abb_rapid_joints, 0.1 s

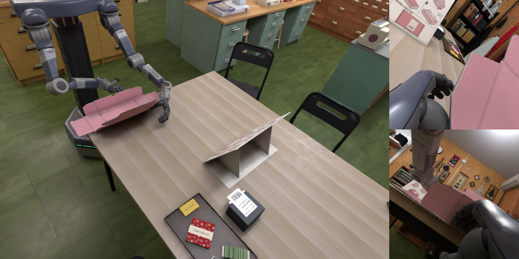R joints 7 37 -117 80 -60 -90 115, 438 88 -12, 83 17 -53, 52 11 85, 50, tips 15 14 125, 21 79 125, 4 79 125, -13 80 121, -28 82 109. L joints 8 54 -4 24 93 -49 -16, 751 93 79, 16 -97 -19, -99 -16 0, 70, tips 15 -4 124, 21 -89 126, 4 -89 125, -12 -90 122, -28 -91 109. Torso joints 465. Base. Camera 1569 -466 992, -47 52 -71, 66 74 11
T_ROB_R: MoveAbsJ [6.7,37.1,-117.0,79.6,-59.7,-89.8,114.5], vmax, fine, tool0;
T_ROB_R: g_MoveTo 50.1;
T_ROB_R: Set_thumb [15.3,14.1,124.6];
T_ROB_R: Set_index [20.8,78.9,125.4];
T_ROB_R: Set_middle [4.2,79.4,125.4];
T_ROB_R: Set_ring [-13.1,79.5,120.9];
T_ROB_R: Set_little [-27.6,81.6,109.2];
T_ROB_L: MoveAbsJ [8.1,53.7,-3.7,23.8,92.6,-48.8,-15.9], vmax, fine, tool0;
T_ROB_L: g_MoveTo 70.1;
T_ROB_L: Set_thumb [14.8,-4.1,124.2];
T_ROB_L: Set_index [21.0,-89.2,125.8];
T_ROB_L: Set_middle [4.2,-89.4,125.3];
T_ROB_L: Set_ring [-12.4,-89.9,121.6];
T_ROB_L: Set_little [-27.5,-91.1,108.6];
Set_torso [465.0];
Set_base [0.0,0.0,0.0];

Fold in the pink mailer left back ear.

T_ROB_R: g_MoveTo 50.3;
T_ROB_R: Set_index [20.8,78.5,125.4];
T_ROB_R: Set_middle [4.2,79.6,124.6];
T_ROB_R: Set_ring [-13.3,79.7,120.8];
T_ROB_R: Set_little [-27.6,81.7,109.2];
T_ROB_L: MoveAbsJ [10.1,54.6,-6.7,25.3,92.5,-56.3,-13.5], vmax, fine, tool0;
T_ROB_L: g_MoveTo 70.5;
T_ROB_L: Set_thumb [14.9,-4.1,124.2];
T_ROB_L: Set_index [20.9,-89.4,125.8];
T_ROB_L: Set_middle [4.2,-89.5,125.3];
T_ROB_L: Set_ring [-12.4,-90.0,121.6];
T_ROB_L: Set_little [-27.6,-91.3,108.8];
Set_base [0.1,0.1,0.0];
